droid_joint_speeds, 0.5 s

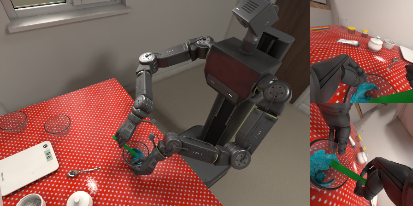R joints 72 28 -82 87 -150 51 -149, 664 -58 92, 42 -17 -89, 75 61 24, 7, tips 15 24 91, 15 50 92, 5 38 52, -9 36 47, -18 35 43. L joints 39 14 -41 86 5 -63 108, 661 42 51, 44 -63 -64, -72 -68 17, 0, tips 13 -32 104, 17 -43 106, 4 -43 105, -11 -40 102, -23 -40 92. Torso joints 621. Camera 846 362 818, -45 -54 -71, -82 57 8

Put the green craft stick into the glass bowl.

[-0.06, -0.03, -0.02, -0.03, -0.08, -0.03, 0.05, 1.00, 0.000, 0.000, 0.000, 0.000, 0.000, 0.000, 0.000, 0.000, 0.000, 0.000, 0.000, 0.000, 0.000, 0.000, 0.000, 0.00, 0.00, 0.00, 0.00, 0.00, 0.00, 0.00, 1.00, 0.000, 0.000, 0.000, 0.000, 0.000, 0.000, 0.000, 0.000, 0.000, 0.000, 0.000, 0.000, 0.000, 0.000, 0.000, 0.000]
